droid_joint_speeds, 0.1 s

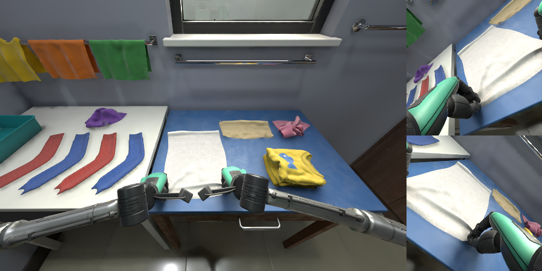R joints 49 48 -71 131 16 -82 72, 409 -82 769, 0 0 -100, 100 8 0, 0, tips 16 42 125, 22 49 125, 8 51 126, -12 47 122, -28 48 110. L joints 46 56 -71 137 15 -86 81, 388 132 770, 0 0 -100, -100 -9 0, 0, tips 17 -41 125, 22 -54 127, 4 -47 123, -13 -47 122, -28 -49 109. Torso joints 204. Base. Head 0 33. Camera 164 0 1257, 73 0 -68, 0 -100 0

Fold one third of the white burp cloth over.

[0.08, -0.02, 0.08, 0.02, 0.13, -0.08, -0.05, 1.00, 0.000, 0.000, 0.000, 0.000, 0.000, 0.000, 0.000, 0.000, 0.000, 0.000, 0.000, 0.000, 0.000, 0.000, 0.000, 0.07, -0.01, 0.10, 0.04, 0.15, -0.08, -0.06, 1.00, 0.000, 0.000, 0.000, 0.000, 0.000, 0.000, 0.000, 0.000, 0.000, 0.000, 0.000, 0.000, 0.000, 0.000, 0.000, 0.001, 0.000, 0.000, 0.00, 0.00, 0.00]
